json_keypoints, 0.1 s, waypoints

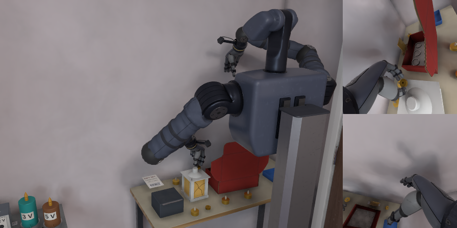R 551 -123 1378, 0 0 -100, 98 -20 0, 96, tips 15 -12 123, 21 106 124, 4 106 125, -13 107 122, -28 104 102. L 492 66 924, 0 1 -100, -62 78 1, 25, tips 15 -27 124, 24 -67 125, 6 -66 126, -10 -43 56, -22 -42 51. Camera -878 737 1721, 88 -34 -33, -36 -93 0
{"right": {"points": [551.4, -123.6, 1497.6, 494.4, -111.9, 1377.7, 608.1, -134.9, 1377.6], "thumb": [14.9, -12.0, 123.1], "index": [21.1, 105.7, 124.2], "middle": [3.9, 106.3, 125.3], "ring": [-12.5, 106.7, 121.6], "little": [-28.1, 104.4, 102.2]}, "left": {"points": [492.2, 65.0, 1044.5, 478.3, 83.8, 924.7, 506.0, 48.9, 924.3], "thumb": [14.9, -26.8, 124.2], "index": [23.9, -66.8, 125.3], "middle": [6.1, -65.9, 125.7], "ring": [-10.0, -43.2, 55.8], "little": [-21.9, -41.8, 50.9]}}

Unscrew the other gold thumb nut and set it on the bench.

{"right": {"points": [551.0, -124.3, 1497.8, 494.0, -112.6, 1377.9, 607.7, -135.5, 1377.7]}, "left": {"points": [492.5, 66.3, 1046.0, 489.2, 89.9, 926.2, 495.3, 43.8, 925.9], "thumb": [14.9, -26.2, 124.3], "index": [23.9, -67.8, 125.3], "middle": [6.3, -66.8, 125.7], "ring": [-9.9, -41.1, 61.4], "little": [-21.1, -39.8, 55.3]}}
